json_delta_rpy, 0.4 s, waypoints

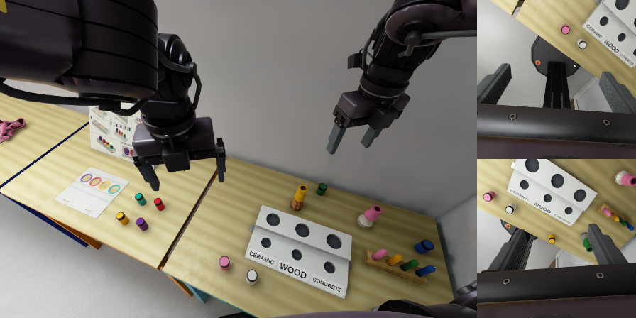R 414 -308 1331, -1 0 -100, 8 -100 0, 76. L 375 40 1336, 0 0 -100, 0 -100 0, 110. Base. Camera 133 -14 1651, 65 -11 -75, -16 -99 0

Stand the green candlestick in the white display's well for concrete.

{"right": {"position": {"x": -50.6, "y": -90.3, "z": -71.2}, "rotation": {"roll": -0.8, "pitch": 4.2, "yaw": 26.2}, "grip": 0.54}, "left": {"position": {"x": -0.6, "y": -0.4, "z": 0.3}, "rotation": {"roll": 0.0, "pitch": -0.1, "yaw": 0.0}}, "base": {"forward": 0.1, "left": 0.0, "turn_left": 0.0}}
